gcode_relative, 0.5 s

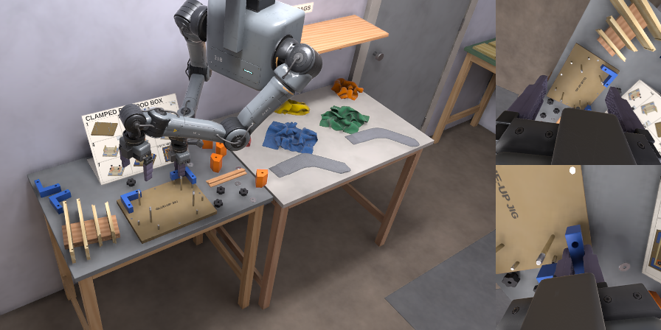R 214 -153 78, 0 0 -100, -35 -94 -1, 19. L 532 -54 353, 1 0 -100, 0 -100 0, 94. Base. Camera 1346 884 1420, -65 -40 -64, -58 81 8

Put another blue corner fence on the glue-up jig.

T1 G91 G1 X-0.1 Y-0.4 Z-5.0 A0.0 B0.0 C0.0 S0.5
